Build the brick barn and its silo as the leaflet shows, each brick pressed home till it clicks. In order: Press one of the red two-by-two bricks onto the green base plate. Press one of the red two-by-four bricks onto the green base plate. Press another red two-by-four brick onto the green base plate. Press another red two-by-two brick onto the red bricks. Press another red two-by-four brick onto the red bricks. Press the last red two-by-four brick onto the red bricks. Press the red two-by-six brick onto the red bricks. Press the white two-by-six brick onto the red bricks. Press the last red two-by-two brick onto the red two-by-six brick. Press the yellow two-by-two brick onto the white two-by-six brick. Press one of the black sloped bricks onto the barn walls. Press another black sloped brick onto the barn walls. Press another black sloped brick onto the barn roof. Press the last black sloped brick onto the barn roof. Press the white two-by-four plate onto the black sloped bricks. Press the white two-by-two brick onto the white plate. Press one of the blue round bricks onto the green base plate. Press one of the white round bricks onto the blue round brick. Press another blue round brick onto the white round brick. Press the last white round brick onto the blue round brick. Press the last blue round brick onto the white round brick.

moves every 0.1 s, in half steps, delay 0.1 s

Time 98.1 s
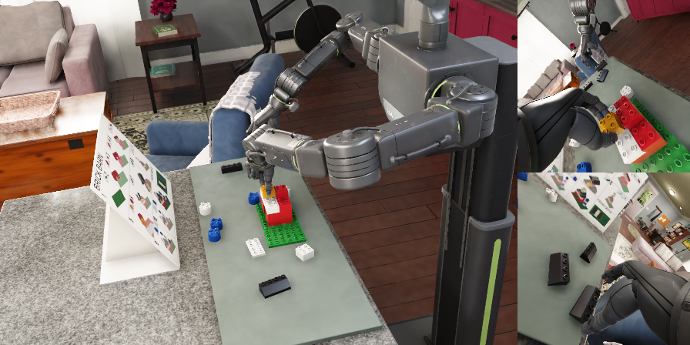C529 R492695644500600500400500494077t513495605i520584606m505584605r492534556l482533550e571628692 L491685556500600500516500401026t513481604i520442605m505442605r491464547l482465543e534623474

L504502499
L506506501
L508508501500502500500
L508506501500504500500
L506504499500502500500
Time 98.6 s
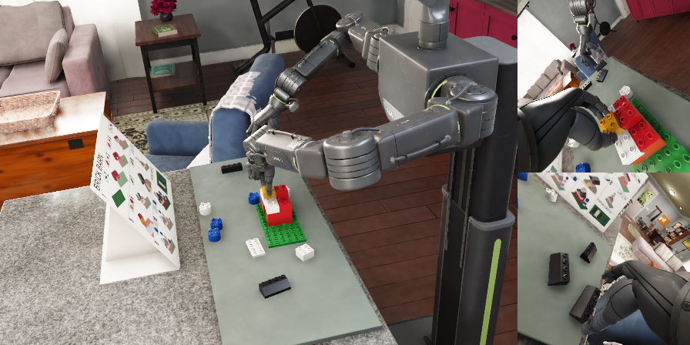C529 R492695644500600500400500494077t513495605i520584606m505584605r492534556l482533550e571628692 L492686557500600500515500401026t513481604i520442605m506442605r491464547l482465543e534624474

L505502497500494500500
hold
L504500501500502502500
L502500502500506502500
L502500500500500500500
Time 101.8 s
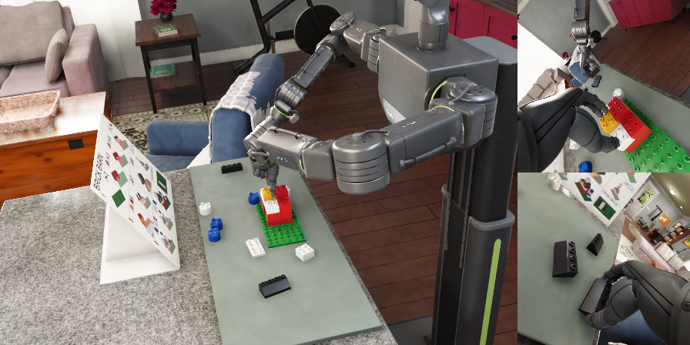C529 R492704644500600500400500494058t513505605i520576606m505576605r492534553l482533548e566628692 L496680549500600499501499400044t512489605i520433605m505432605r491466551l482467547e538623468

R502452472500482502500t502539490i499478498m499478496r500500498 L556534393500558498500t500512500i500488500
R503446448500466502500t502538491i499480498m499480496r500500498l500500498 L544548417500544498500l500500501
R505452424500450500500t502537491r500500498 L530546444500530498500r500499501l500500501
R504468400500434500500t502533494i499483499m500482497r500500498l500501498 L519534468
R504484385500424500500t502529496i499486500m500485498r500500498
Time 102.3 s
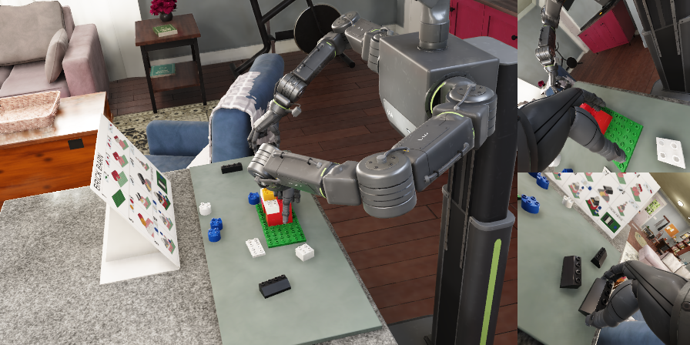C529 R492696636500600500403500475057t512505605i520575606m505575605r492534550l482533545e565628691 L506687529500600500465500406076t512505605i520417606m506417605r492466555l482467549e547630458

R505494376500420500500t502525497i499488500m500487498r500501498l500501498
R506498374500418500500t502522498i499489500m500489499
R506504372498416500500t501521498l500501499
R506512374498418502500r499501499
R505520380498422502500t501524497i499488499m499487498
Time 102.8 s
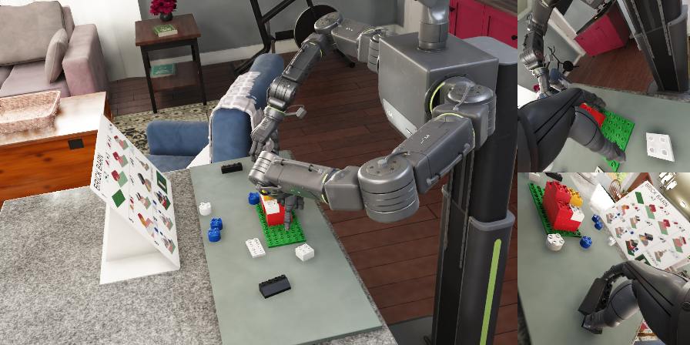C529 R493696612501600501430501429058t513504605i520575606m506575605r492535548l482535543e547626685 L506689528500600500464500407076t512505605i520417606m506417605r492466555l482467550e547630458

R505526396498434502500t501526497i499487500m499486498
R505530420498448500500r500501499
R506530446498466500500i499487500
R504530470t501525497m500487498
R504526486500492500500
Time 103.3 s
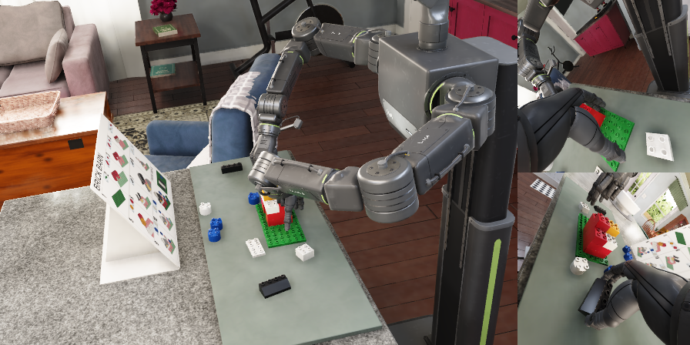C529 R493700596500600500460500408058t513504605i520575606m505575605r491536547l482535543e534626677 L506689528501600500464500407076t512505605i520417606m506417605r492466555l482467550e547630458

R503522496
R502514498
hold
hold
hold
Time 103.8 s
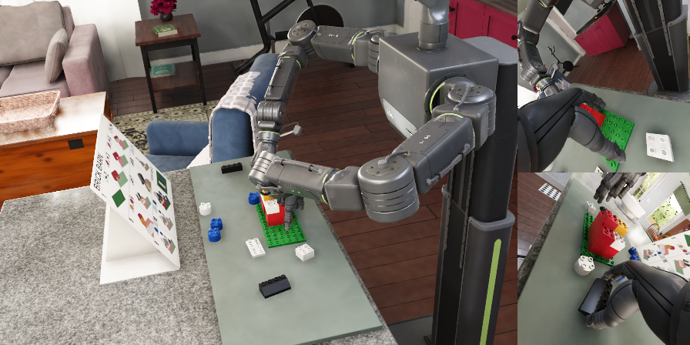C529 R493704594500600500463500407058t513504605i520575606m505575605r492536547l482535543e531627675 L506689528500600500464500407076t512505605i520417606m506417605r492466555l482467550e547630458

hold
hold
hold
R504500501
hold
hold
R502500500
R502500500
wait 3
Rt500519499i500490500m500490499 L502496502
Rt500507500i500497500m500496500 L498480514
Rt500499500i500501500m500501500 L495462534
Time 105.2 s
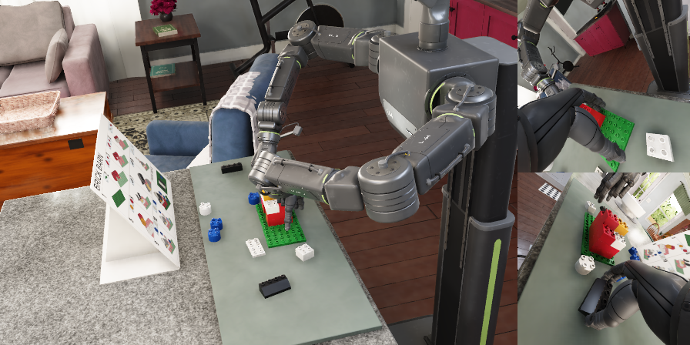C529 R493705595500600500463500407058t513504605i520575606m505575605r492536547l482535543e531627675 L506688528500600500464500407076t512505605i520417606m506417605r492466555l482467550e547630458

R502498500t500499500 L489450567e460476541
R502492500t500499500i500502500m500502500 L484450601e445472561
R499472504500502500500t500498500i500503500m500502500 L478464630e431480585
R495454509500508502500t500494500i500506500m500505500r500499501l500499501 L473480648500500502500e427490605
R481448524500522502500t500494500m500505500l500500502 L472492658e426500623
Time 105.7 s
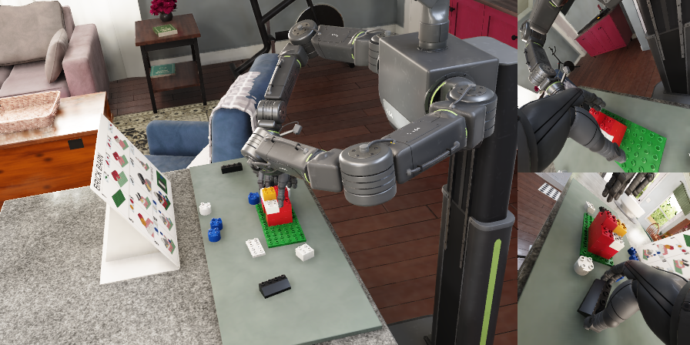C529 R493703595500600500463500407065t513501605i520579606m505578605r492536547l482535543e532627675 L503681544501600500463500407076t512505605i520417606m505417605r492466555l482467550e540626466

R462452541500542502500t500497500i500502500m500503500r500498505l500499503 L473500662e433502632
R440464564500562500500t500498500i500501500m500503500r500499504l501498504 L473510662e442512641
R424468580500578500500i500501500l501498504 L473522660e453520647
R414472591500588500500r500500502l500500502 L472540654
R410474594500592500500l500500501 L476556642e479560651
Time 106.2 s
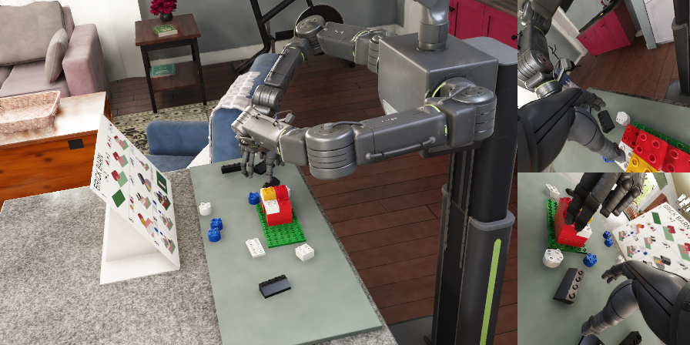C529 R481694607500600500430500429076t513495605i520584605m505584605r492534552l482533548e539625680 L496683578501600499463500407076t512505605i520417606m505417605r492466555l482467550e526628497

R412472595502592500500r500500502l500500501 L482570613e497582625
R417468589502588502500 L489572581
R433472571502572502500r500500502l500500501 L494554546
R451476550502552502500 L499532520
R472486528502532502500l501500501
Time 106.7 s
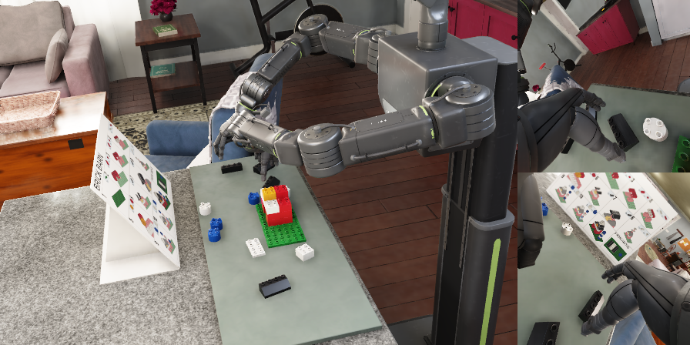C529 R467690622501600500404500472077t513495605i520584606m505584605r492534554l482533549e540624681 L493694594501600500463500407076t512505605i520417606m505417605r492466555l482467550e525639514

Rr500500501
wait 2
R502498500
hold
L502502498
L502522498
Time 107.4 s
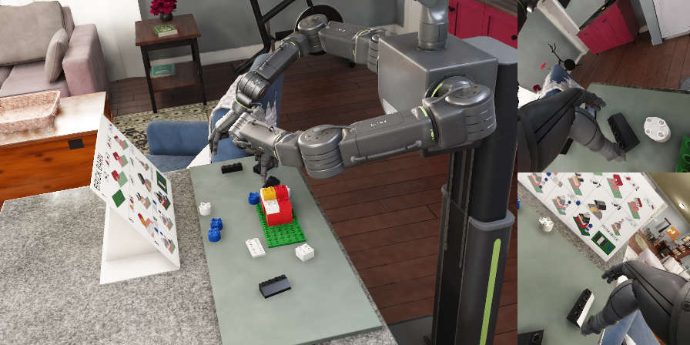C529 R464689625500600500402500482077t513495605i520584606m505584605r492534555l482533550e539624681 L493695595500600500463500407076t512505605i520417606m505417605r492466555l482467550e526640515

L502542498
L502550498
L502544498
L502532498
L503522496t500498500i500502500m500503500
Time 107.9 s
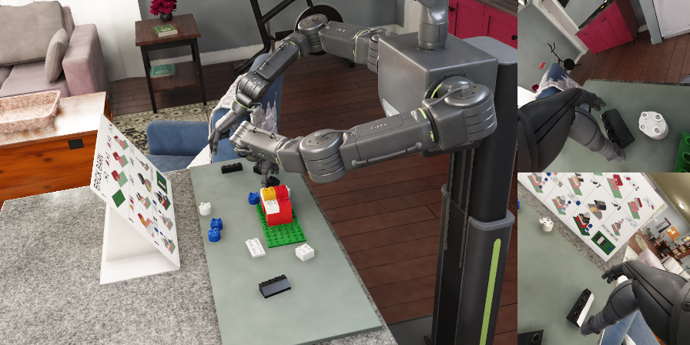C529 R464689625500600500402500482077t513495605i520584606m505584605r492534555l482533550e539624681 L493702595500600500463500407076t512505605i520417606m505417605r492466555l482467550e527645517

Lt500492500i500508500m500508500
Li500506500m500503500
Lt500490501i500504501m500505500
Lt500501500i500500499m500502500
Li500498500m500505500
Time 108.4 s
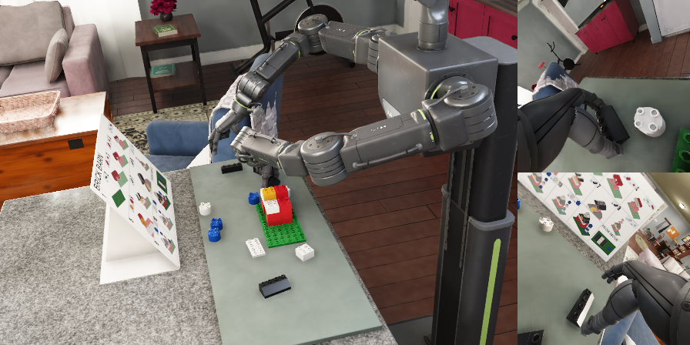C529 R464689625500600500402500482077t513495605i520584606m505584605r492534555l482533550e539624681 L493705594500600500463500407062t512497605i520422606m505422605r492466555l482467550e527646517

Lt501489500i500503501m500506500
Lt502470497i499512501m500513498r500500498l501499498
Lt503456490i499522499m499520496
Lm499522495r500500498
L504496499t502458489i499521498m499523495r500500498l500500498
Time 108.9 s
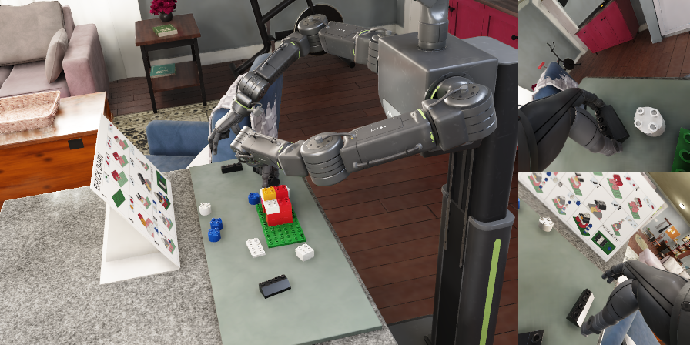C529 R464689625500600500402500482077t513495605i520584606m505584605r492534555l482533550e539624681 L493705594500600500463500407058t513494605i520424606m505424605r492466553l482466548e527646517

L505482495500492500500r500500498
L503466490500482500500m500523495r500500498l500500498
L503454478500460500500e494482441
L504448470500440500500t503459489r500500498l500499498
L506446460502424500500
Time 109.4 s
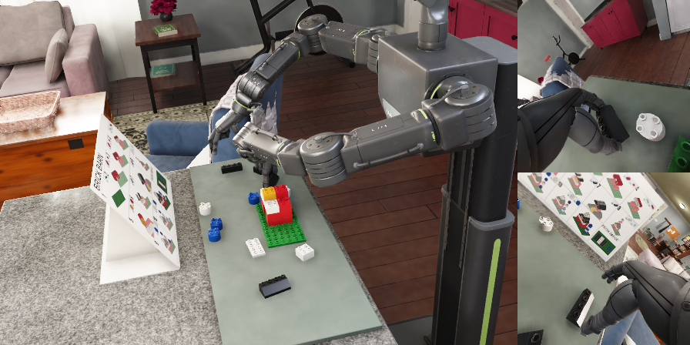C529 R464689625500600500402500482077t513495605i520584606m505584605r492534555l482533550e539624681 L493700593500600499475499403057t512494605i520424606m505424605r492466551l482466546e526644513

L508444459502414500500t503461490i499520499m499522495r500500498l500499498
L508442457502410500500t502463491i499518499m499521496r500499498
L508444457502408498500t502466493i499517499m500519496
L508446457502408498500t501469494i499515499m500517497l500500499
L506450456502408498500t501477498i499510500m500512499r500499499
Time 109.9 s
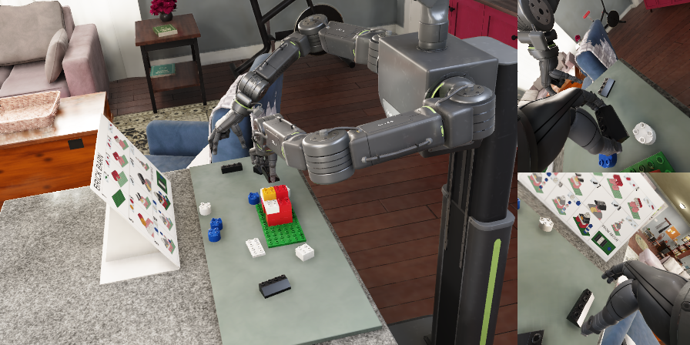C529 R464689625500600500402500482077t513495605i520584606m505584605r492534555l482533550e539624681 L494689584500600499537499407058t512495605i520425606m506425605r492465548l482465543e526630494

L506460456502406500500t501479498i499509500
L504472456502406500500t501480498i499508500
L504482456502406500500t501476497i499510500m500513498
L504486456502406500500t502470496i499513500m500516497e497490504
L504490456502404500500t502469495i499514500m500517497e494482515
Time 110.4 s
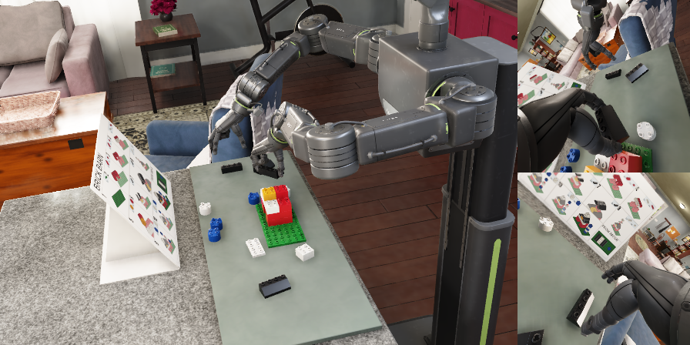C529 R464689625500600500402500482077t513495605i520584606m505584605r492534555l482533550e539624681 L494683576501600500584499446058t512495605i519424606m506424605r492464547l482465543e528626489

L504490456500406502500t502470495e492458529
L504490456500408502500t502471496e492434541
Re496498497 L504488460498414502500e493418551
L505490466498430500500t502472496i499513500m499515498e497420550
L504494474498448500500t502470495m499516497e500432546
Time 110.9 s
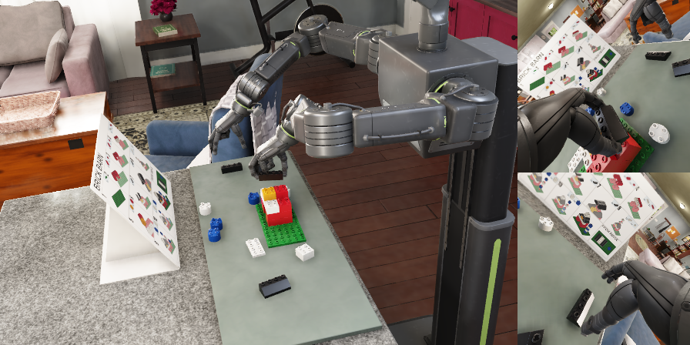C529 R464689625500600500402500482077t513495605i520584606m505584605r492534555l482533550e539625681 L495682569500600501600500497058t512495605i519425606m506425605r492464547l482465543e526618494

L503508482t502468495i499514500m499517497e501450538
L502520488500484500500e500468528
L503524490t502470496i500513500m500516498e501478522
L503524490e500488516
L503516492t501471496e500492512
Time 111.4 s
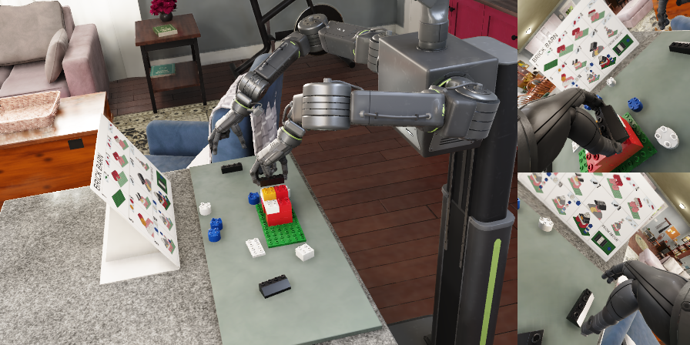C529 R464689625500600500402500482077t513495605i520584606m505584605r492534555l482533550e539624681 L495685566500600500599500515058t512495605i520424606m505425605r492464547l482465543e527607501

L503510492t501469495i499514500m500517497
Lt502467494i499515500m500518497
Lt502466494
hold
hold
L505504495498500500500t502466493i499516499
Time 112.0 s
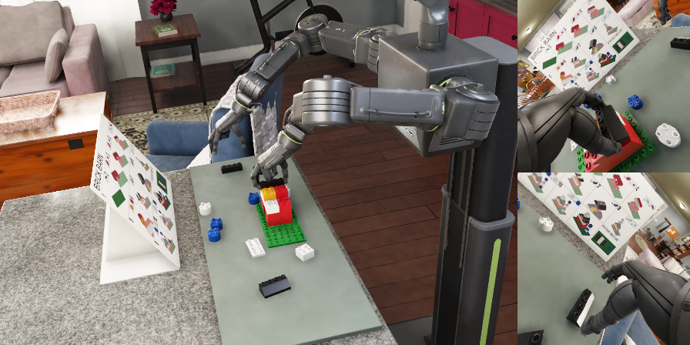C529 R464689625500600500402500482077t513495605i520584606m505584605r492534555l482533550e539624681 L495686565500600500599500515058t512495605i520425606m506425605r492464547l482465543e527607501

L507508493m499519496
L507508493
L505506493498502500500t502468495i499514500m499517497
L503504494498500500500t502470496i499513500m499516498
L501502496500498500500t502472496i499512500m499515498
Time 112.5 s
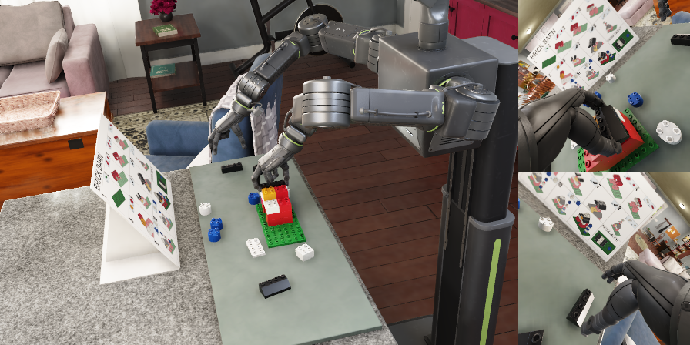C529 R464689625500600500402500482077t513495605i520584606m505584605r492534555l482533550e539624681 L495688564500600499599500515058t512495605i520425606m505425605r492464547l482465543e526607501

L504500499500500500500t502474497i499511500m500514498
L506500499500502500500
L504500499500500500500
L502500498500498500500
L500502498t501472496i499512500m499515498
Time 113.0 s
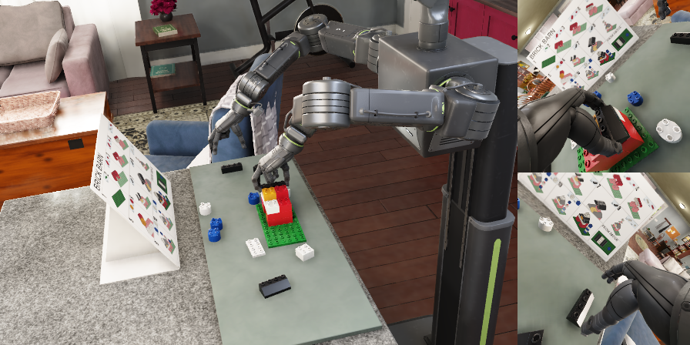C529 R464689625500600500402500482077t513495605i520584606m505584605r492534555l482533550e539624681 L496688564500600499599500515058t513495605i520425606m506425605r492464547l482465543e526608501

L502504498500500500500t502467494i499515500m499517497
L502510498t503459490i499519499m499521495
L502516498t503458489i499520498m500522495
L502522500t504456487i499523497m500525494
L502524500t504457488i499522498m500524495
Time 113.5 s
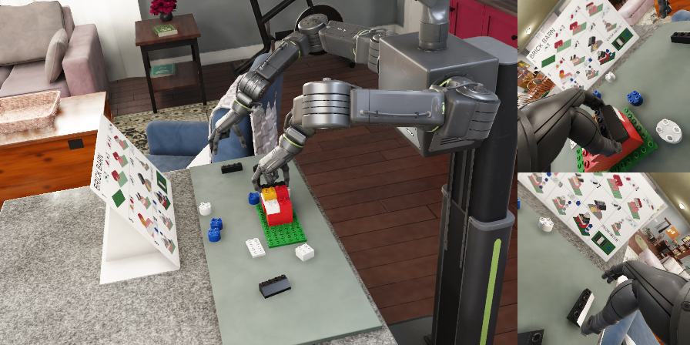C529 R465688625500600500402500482077t513495605i520584605m505584605r492534555l482533550e539624681 L495689564500600499599500515057t512495605i520425606m505425605r492464547l482465543e526608501

L502524500t503459489i499520498m499523495
Lt503464493i499517499m499519497r499499500
Lt502472496i499513500m500515498
Lt502478498i500510500m500512499
Lt502483499i500507500m500510499
Lt501485500m500509500
R500500498 Lt502480498i500509500m500511499
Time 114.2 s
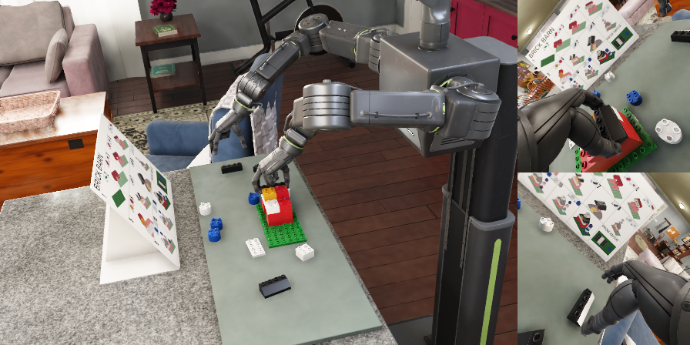C529 R465689625500600500402500482077t513495605i520584606m505584605r492534555l482533550e539624681 L495690564500600499599500516059t512496604i519425605m505425604r491464547l481465543e526609502

R500510498 L504520501t502471496i500513500m500515498
R502522498 L504522499t503466495i499515500m500517498
R502532498 Lt503467495
R502536498 Lt503468495m500516498
R500528500 L504508499t503469495
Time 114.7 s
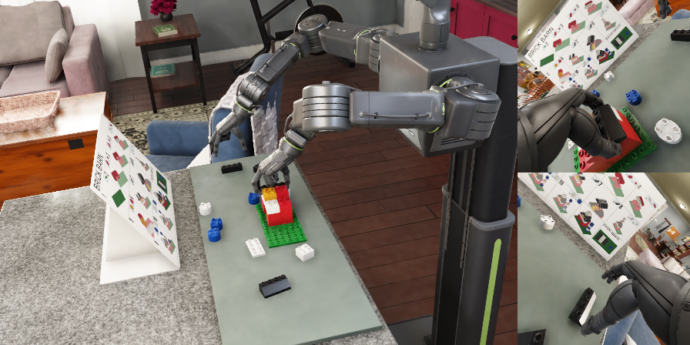C529 R465691625500600500402500482077t513495605i520584606m505584605r492534555l482533550e538625680 L495691564500600499599500516058t511496604i519425605m505425604r491464547l481465543e526610502

L504498499t502477498i500510500m500512499
R500506498 L504492499t501492500i500504500m500504500
L504488499t500501500i500499500m500499500e502488500
L504488499t500501500i500499500
L504484499502500500500t500501500i500498500m500499500
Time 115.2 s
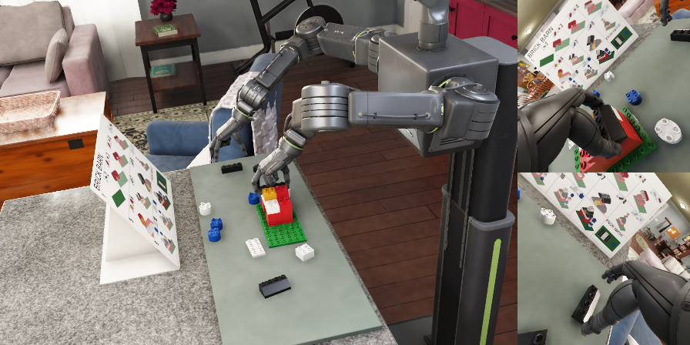C529 R464695625500600500402500482077t513495605i520584606m505584605r492534555l482533550e538626680 L495690564501600499599500515060t512497604i519424605m505424604r491464547l481465543e526609502

L503468494t500501500i500498500m500498500
L502454484502498502500t500506500i500495500m500495500r500501501l500500501
L500448456502496500500t501507500i500494500m500493500r500500503
L498456425502494500500t501501500i500499500m500499501r500501504l501502504e526464433
L496474386500490500500t501502500i500498500m500497501l500501503e534474406
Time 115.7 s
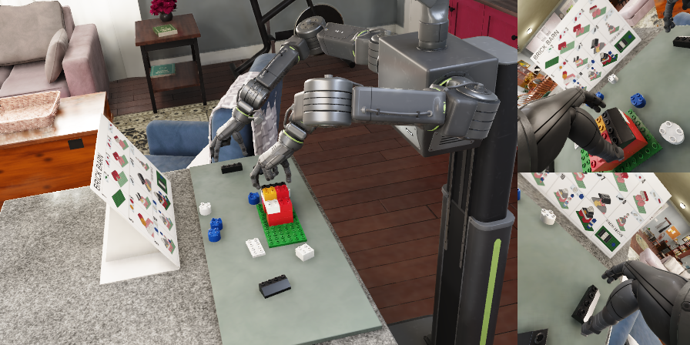C529 R464695625500600500402500482077t513495605i520584606m505584605r492534555l482533550e538626680 L495684562500600500599500516073t512503604i519418605m505419604r491464548l481465543e527605499

L496496358500488500500r501503504l501501505e542486391
L494514342500486500500r500502503e549500382
L495524334500484500500r500501503l501501502e557508381
L495530332500484500500l500500501e565514384
L495532332500484500500l500500501e570524389
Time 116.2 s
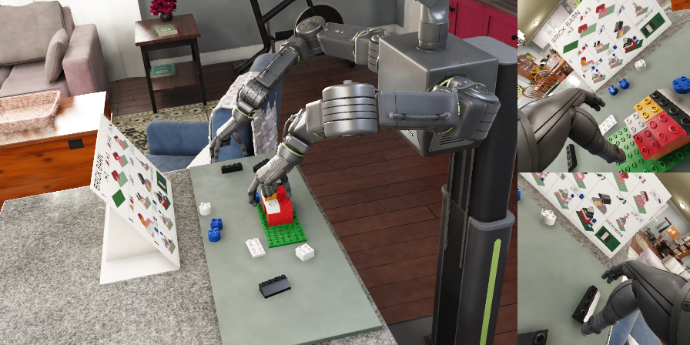C529 R464695625500600500402500482077t513495605i520584606m505584605r492534555l482533550e538626680 L494683537500600500597500524077t513505604i519416605m505416605r492467554l482467549e536602478

L495534332498484500500e579544386
L495534332498484500500r500500501e589566385
L495534336498484500500e591568398
L497534346500486500500e593568410
L497534376500488500500e569554441
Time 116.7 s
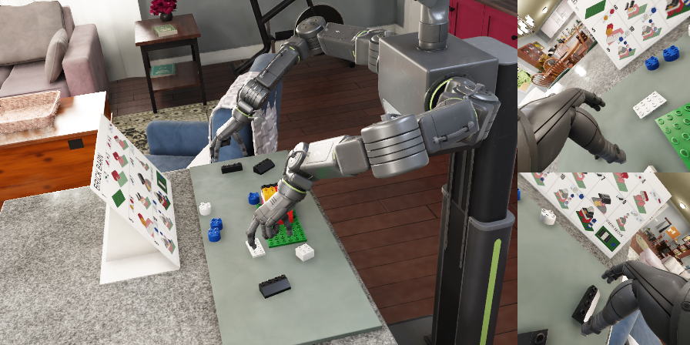C529 R464695625500600500402500482077t513495605i520584606m505584605r492534555l482533550e538626680 L492690502500600500594500535077t513506604i519416605m505416605r492467555l482467550e555613452

L501532409
L499524447498496502500
hold
hold
hold
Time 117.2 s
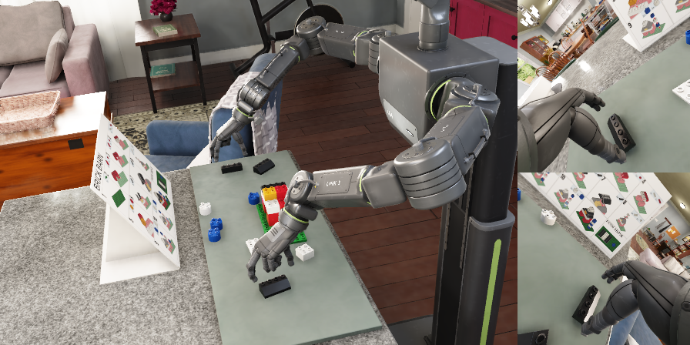C529 R464695625500600500402500482077t513495605i520584606m505584605r492534555l482533550e538626680 L491695487500600500592500538077t513506604i519416605m505416605r492467556l482467550e562618447

hold
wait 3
L502498502
hold
hold
hold
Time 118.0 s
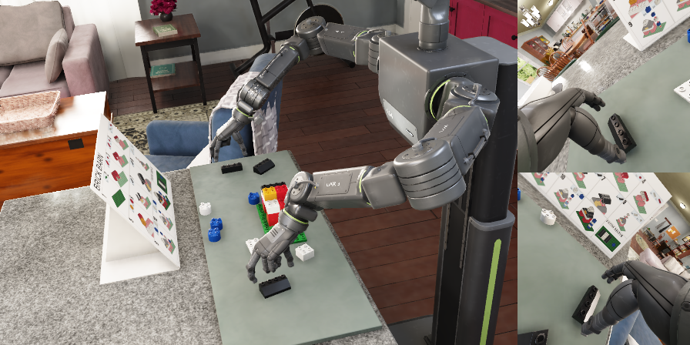C529 R464695625500600500402500482077t513495605i520584606m505584605r492534555l482533550e538626680 L491695487500600500592500539077t513506604i519416605m505416605r492467556l482467550e561618447

hold
L504522499
L504542499500498500500
L504552501
L502546500
L502534500
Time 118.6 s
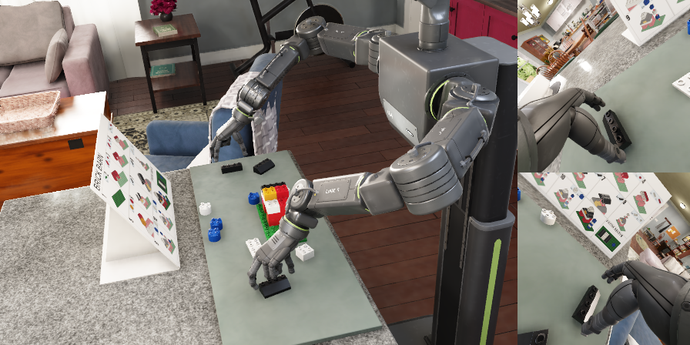C529 R464695625500600500402500482077t513495605i520584606m505584605r492534555l482533550e538626680 L491701487500600500592500539077t513506604i519416605m505416605r492467556l482467550e560622448

L502522500t500495500i500503500m500502500
L504512501t500490500i500509500m500508500
Lt500494500i501511500m500511500
Lt500494500i501505500m500505500
Lt500498500i500499500m500505500
